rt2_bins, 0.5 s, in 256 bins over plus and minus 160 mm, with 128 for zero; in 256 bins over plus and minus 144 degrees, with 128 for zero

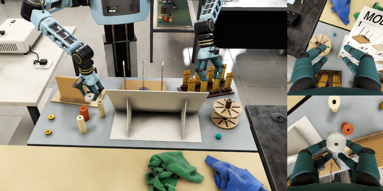R 500 -203 959, -4 5 -100, -66 -75 -1, 39, tips 19 -25 131, 19 31 131, -19 15 129, -19 -15 128. L 599 319 1044, 53 4 -85, 8 -100 0, 41, tips 19 29 131, 19 -29 131, -19 -29 131, -19 29 131. Base. Camera 1461 -152 1754, -74 15 -65, 20 98 -1

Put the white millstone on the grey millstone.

0 75 205 173 128 128 127 199 128 127 129 128 130 129 128 130 129 128 127 128 166 187 79 128 125 128 160 128 128 128 128 128 128 128 128 128 128 128 128 128 128 128
